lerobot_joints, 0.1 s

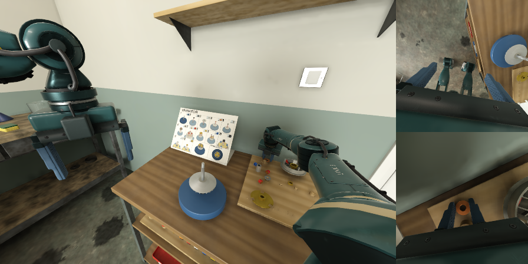R joints 78 62 -96 29 -90 62 41, 467 -740 34, 13 -31 -94, -94 -33 -2, 31. L joints 123 17 -93 87 -59 98 -108, 416 24 333, 0 0 -100, 0 -100 0, 110. Torso joints 311. Base. Head -30 25. Camera 109 -46 512, 79 -45 -42, -50 -87 0
{"right_j1.pos": 78.3, "right_j2.pos": 62.0, "right_j3.pos": -95.7, "right_j4.pos": 28.6, "right_j5.pos": -90.3, "right_j6.pos": 61.7, "right_j7.pos": 40.7, "right_grip.pos": 28, "left_j1.pos": 122.5, "left_j2.pos": 16.6, "left_j3.pos": -92.8, "left_j4.pos": 86.6, "left_j5.pos": -59.1, "left_j6.pos": 98.2, "left_j7.pos": -108.5, "left_grip.pos": 100, "t1.pos": 310.9, "forward.pos": 0.0, "left.pos": 0.0, "turn_left.pos": 0.0, "pan.pos": -30.0, "tilt.pos": 24.9}

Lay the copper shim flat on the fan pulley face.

{"right_j1.pos": 79.4, "right_j2.pos": 62.9, "right_j3.pos": -96.0, "right_j4.pos": 30.3, "right_j5.pos": -91.1, "right_j6.pos": 62.3, "right_j7.pos": 41.6, "right_grip.pos": 27, "left_j1.pos": 122.5, "left_j2.pos": 16.6, "left_j3.pos": -92.8, "left_j4.pos": 86.7, "left_j5.pos": -59.2, "left_j6.pos": 98.1, "left_j7.pos": -108.5, "left_grip.pos": 100, "t1.pos": 311.1, "forward.pos": 0.0, "left.pos": -0.1, "turn_left.pos": 0.0, "pan.pos": -30.0, "tilt.pos": 24.9}
